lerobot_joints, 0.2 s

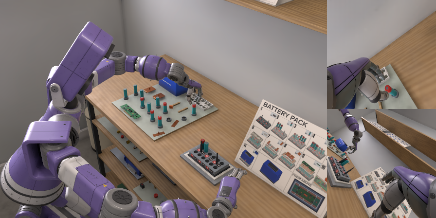R joints 111 54 -108 63 17 47 51, 657 -246 151, 56 48 -67, 21 71 68, 96, tips 15 -12 123, 21 106 124, 4 106 125, -13 107 122. L joints 107 61 -87 85 54 -66 64, 607 410 97, 0 0 -100, -85 -53 0, 30, tips 15 -24 124, 24 -69 125, 6 -69 126, -10 -40 66. Torso joints 437. Base. Camera 367 -1087 1105, 4 82 -57, 100 -8 -3
{"right_j1.pos": 110.6, "right_j2.pos": 54.3, "right_j3.pos": -108.3, "right_j4.pos": 63.3, "right_j5.pos": 17.2, "right_j6.pos": 46.9, "right_j7.pos": 51.1, "right_grip.pos": 100, "right_thumb_x.pos": 15.0, "right_thumb_y.pos": -12.1, "right_thumb_z.pos": 123.1, "right_index_x.pos": 21.1, "right_index_y.pos": 105.7, "right_index_z.pos": 124.2, "right_middle_x.pos": 4.0, "right_middle_y.pos": 106.4, "right_middle_z.pos": 125.3, "right_ring_x.pos": -12.5, "right_ring_y.pos": 106.8, "right_ring_z.pos": 121.6, "left_j1.pos": 106.6, "left_j2.pos": 61.5, "left_j3.pos": -86.5, "left_j4.pos": 84.7, "left_j5.pos": 53.5, "left_j6.pos": -66.4, "left_j7.pos": 63.5, "left_grip.pos": 31, "left_thumb_x.pos": 14.9, "left_thumb_y.pos": -24.4, "left_thumb_z.pos": 124.5, "left_index_x.pos": 24.2, "left_index_y.pos": -69.2, "left_index_z.pos": 125.3, "left_middle_x.pos": 6.4, "left_middle_y.pos": -69.3, "left_middle_z.pos": 125.7, "left_ring_x.pos": -9.9, "left_ring_y.pos": -40.4, "left_ring_z.pos": 65.7, "t1.pos": 437.5, "forward.pos": 0.0, "left.pos": 0.0, "turn_left.pos": 0.0}

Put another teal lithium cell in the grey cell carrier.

{"right_j1.pos": 110.6, "right_j2.pos": 54.3, "right_j3.pos": -108.3, "right_j4.pos": 63.3, "right_j5.pos": 17.2, "right_j6.pos": 46.9, "right_j7.pos": 51.1, "right_grip.pos": 100, "right_thumb_x.pos": 14.9, "right_thumb_y.pos": -12.0, "right_thumb_z.pos": 123.1, "right_index_x.pos": 21.1, "right_index_y.pos": 105.6, "right_index_z.pos": 124.3, "right_middle_x.pos": 3.9, "right_middle_y.pos": 106.3, "right_middle_z.pos": 125.3, "right_ring_x.pos": -12.6, "right_ring_y.pos": 106.7, "right_ring_z.pos": 121.6, "left_j1.pos": 105.6, "left_j2.pos": 61.0, "left_j3.pos": -86.7, "left_j4.pos": 84.2, "left_j5.pos": 52.8, "left_j6.pos": -65.5, "left_j7.pos": 64.2, "left_grip.pos": 21, "left_thumb_x.pos": 14.9, "left_thumb_y.pos": -29.4, "left_thumb_z.pos": 124.5, "left_index_x.pos": 23.3, "left_index_y.pos": -64.2, "left_index_z.pos": 125.3, "left_middle_x.pos": 6.4, "left_middle_y.pos": -63.3, "left_middle_z.pos": 125.7, "left_ring_x.pos": -9.9, "left_ring_y.pos": -40.8, "left_ring_z.pos": 65.3, "t1.pos": 437.4, "forward.pos": 0.0, "left.pos": 0.1, "turn_left.pos": 0.0}
